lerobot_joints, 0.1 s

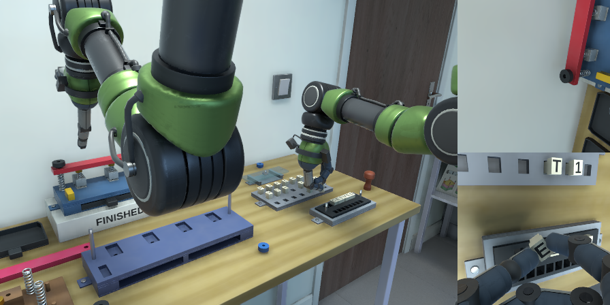R joints 10 -6 100 14 -96 76, 424 -313 77, 6 -44 -90, 8 -89 44, 0, tips 0 -4 144, 12 19 147, -12 -21 98. L joints 0 9 113 0 -105 0, 636 221 303, 83 0 -55, -55 0 -83, 126, tips 0 75 145, 12 -74 147, -12 -74 147. Torso joints 842. Base. Camera -135 384 471, 77 -55 -34, -58 -82 2
{"right_j1.pos": 9.7, "right_j2.pos": -6.3, "right_j3.pos": 99.5, "right_j4.pos": 13.6, "right_j5.pos": -96.1, "right_j6.pos": 75.5, "right_grip.pos": 0, "right_thumb_x.pos": 0.0, "right_thumb_y.pos": -4.5, "right_thumb_z.pos": 143.5, "right_index_x.pos": 11.5, "right_index_y.pos": 18.6, "right_index_z.pos": 147.5, "right_middle_x.pos": -11.5, "right_middle_y.pos": -21.5, "right_middle_z.pos": 98.0, "left_j1.pos": 0.0, "left_j2.pos": 8.8, "left_j3.pos": 112.6, "left_j4.pos": -0.2, "left_j5.pos": -104.7, "left_j6.pos": -0.1, "left_grip.pos": 100, "left_thumb_x.pos": 0.0, "left_thumb_y.pos": 75.2, "left_thumb_z.pos": 145.4, "left_index_x.pos": 11.5, "left_index_y.pos": -74.1, "left_index_z.pos": 146.5, "left_middle_x.pos": -11.5, "left_middle_y.pos": -74.1, "left_middle_z.pos": 146.5, "t1.pos": 842.2, "forward.pos": 0.0, "left.pos": 0.0, "turn_left.pos": 0.0}

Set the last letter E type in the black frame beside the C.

{"right_j1.pos": 9.1, "right_j2.pos": -4.3, "right_j3.pos": 97.2, "right_j4.pos": 11.6, "right_j5.pos": -92.5, "right_j6.pos": 98.4, "right_grip.pos": 0, "right_thumb_x.pos": 0.0, "right_thumb_y.pos": 0.3, "right_thumb_z.pos": 141.2, "right_index_x.pos": 11.5, "right_index_y.pos": 9.2, "right_index_z.pos": 144.5, "right_middle_x.pos": -11.5, "right_middle_y.pos": -21.8, "right_middle_z.pos": 98.2, "left_j1.pos": 0.0, "left_j2.pos": 8.8, "left_j3.pos": 112.6, "left_j4.pos": -0.1, "left_j5.pos": -104.7, "left_j6.pos": -0.1, "left_grip.pos": 100, "left_thumb_x.pos": 0.0, "left_thumb_y.pos": 75.2, "left_thumb_z.pos": 145.4, "left_index_x.pos": 11.5, "left_index_y.pos": -74.1, "left_index_z.pos": 146.5, "left_middle_x.pos": -11.5, "left_middle_y.pos": -74.1, "left_middle_z.pos": 146.5, "t1.pos": 842.2, "forward.pos": 0.0, "left.pos": 0.0, "turn_left.pos": 0.0}
